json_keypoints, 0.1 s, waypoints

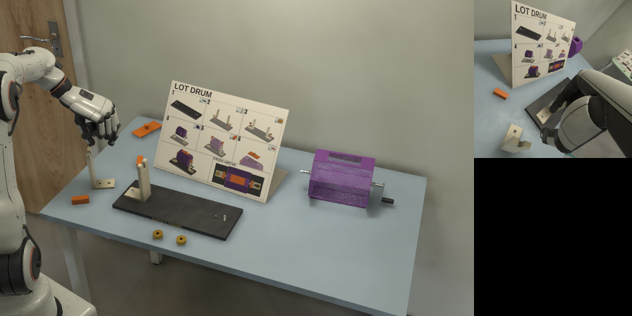R 577 251 194, 0 -1 -100, 55 -83 1, 21, tips 21 37 176, 21 96 178, 9 62 105, -14 57 94, -31 56 84. Base. Camera -356 -853 1116, 68 45 -58, 56 -83 1
{"arm": {"points": [576.8, 253.0, 314.0, 565.6, 268.5, 193.8, 588.1, 234.4, 194.2], "thumb": [20.9, 36.7, 176.3], "index": [21.4, 96.2, 178.0], "middle": [8.9, 61.6, 105.3], "ring": [-13.8, 57.5, 93.8], "little": [-30.7, 56.0, 84.0]}, "base": [0.0, 0.0, 0.000]}

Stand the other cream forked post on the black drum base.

{"arm": {"points": [567.4, 306.1, 288.0, 554.3, 320.8, 167.9, 580.5, 289.6, 168.1], "thumb": [20.9, 36.9, 176.4], "index": [21.1, 95.8, 177.9], "middle": [8.7, 61.6, 105.5], "ring": [-13.8, 57.5, 93.4], "little": [-30.5, 56.0, 84.1]}, "base": [0.1, -0.3, 0.000]}
